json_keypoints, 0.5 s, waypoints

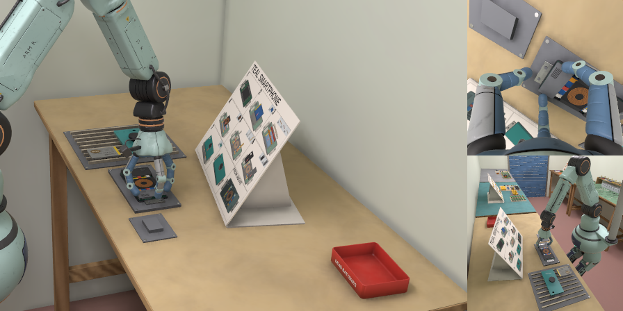R 370 45 36, 0 -20 -98, 2 98 -20, 60, tips 0 -32 145, 38 16 146, -38 17 146. Base. Camera -189 -1517 907, 40 82 -42, 91 -41 7
{"arm": {"points": [370.5, 68.2, 153.8, 369.5, 5.3, 44.0, 370.8, 84.0, 28.2], "thumb": [0.0, -32.0, 144.6], "index": [38.0, 16.0, 146.0], "middle": [-37.6, 16.6, 146.5]}, "base": [0.0, 0.0, 0.000]}

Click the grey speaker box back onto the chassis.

{"arm": {"points": [370.1, 67.8, 142.2, 369.2, 12.5, 30.9, 370.3, 75.9, 18.2], "thumb": [0.0, -31.8, 144.5], "index": [23.5, 14.1, 143.2], "middle": [-25.5, 13.2, 144.1]}, "base": [-0.7, 0.0, 0.000]}
